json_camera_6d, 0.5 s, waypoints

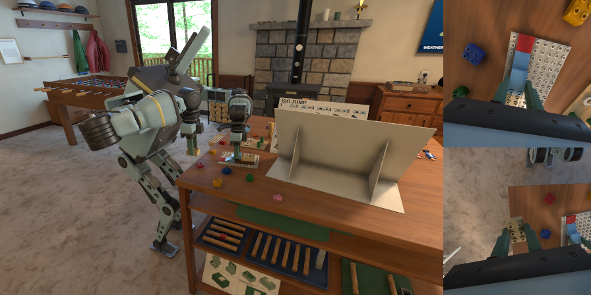R -115 10 892, 1 90 43, 22 -43 88, 30. L 75 33 1075, 1 90 43, 24 -42 88, 31. Base. Camera 540, 0 -90 -43
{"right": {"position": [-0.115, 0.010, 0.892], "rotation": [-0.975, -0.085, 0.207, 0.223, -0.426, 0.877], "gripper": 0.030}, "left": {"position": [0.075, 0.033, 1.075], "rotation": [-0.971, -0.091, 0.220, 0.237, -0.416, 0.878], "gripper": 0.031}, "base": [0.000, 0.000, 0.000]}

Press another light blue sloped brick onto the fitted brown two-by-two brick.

{"right": {"position": [-0.114, 0.010, 0.892], "rotation": [-0.975, -0.085, 0.207, 0.223, -0.426, 0.877], "gripper": 0.000}, "left": {"position": [0.074, 0.048, 1.082], "rotation": [-0.971, -0.091, 0.220, 0.237, -0.416, 0.878], "gripper": 0.000}, "base": [0.000, 0.000, 0.000]}
